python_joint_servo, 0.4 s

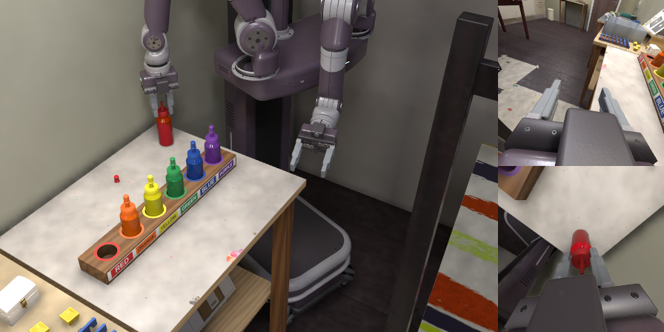R joints 123 22 13 134 -1 11 -104, -85 -410 116, 0 0 -100, -31 -95 0, 32. L joints -56 53 28 102 -1 -78 1, 346 -251 95, 52 -81 -27, -84 -54 1, 68. Torso joints 720. Base. Camera 1146 -1083 997, -61 49 -62, 63 78 0
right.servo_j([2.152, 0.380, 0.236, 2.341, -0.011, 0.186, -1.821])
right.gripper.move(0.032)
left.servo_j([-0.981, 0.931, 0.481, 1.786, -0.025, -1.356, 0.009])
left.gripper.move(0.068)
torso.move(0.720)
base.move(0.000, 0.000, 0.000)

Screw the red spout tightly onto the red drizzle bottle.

right.servo_j([2.152, 0.381, 0.243, 2.332, -0.009, 0.190, -1.530])
right.gripper.move(0.022)
